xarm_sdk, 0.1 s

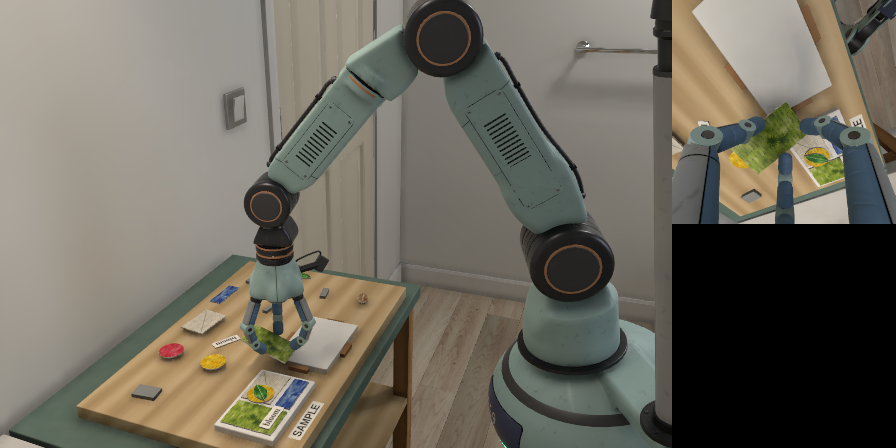R 402 -92 85, 2 0 -100, -1 100 0, 47, tips 0 -33 146, 25 14 145, -28 18 146. Base. Camera 390 850 683, -9 -92 -39, -99 11 -3
arm.set_servo_cartesian([402.0, -91.7, 84.9, 179.8, 1.1, -179.5])
arm.set_gripper_position(284)
arm.move_thumb(0.0, -32.7, 145.9)
arm.move_index(25.1, 14.3, 144.9)
arm.move_middle(-28.2, 18.3, 146.3)
base.move(0.0, 0.0, 0.0)

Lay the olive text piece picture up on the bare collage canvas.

arm.set_servo_cartesian([359.2, -103.9, 76.9, 179.7, 0.4, -180.1])
arm.set_gripper_position(197)
arm.move_thumb(0.0, -29.5, 145.1)
arm.move_index(25.1, 14.6, 144.5)
arm.move_middle(-24.8, 15.0, 145.5)
base.move(-0.1, 0.1, 0.0)
